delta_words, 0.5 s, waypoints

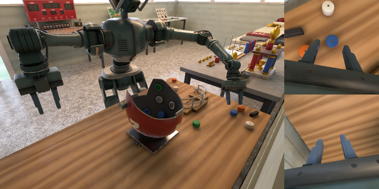R -300 300 426, -1 100 0, 81 1 59, 40. L 505 489 734, 0 81 -58, -100 0 0, 54. Base. Camera 556, 0 51 86, 100 0 0

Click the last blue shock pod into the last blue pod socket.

R right 1 near 1 tipaway 0 L left 3 down 45 near 25 B500500500
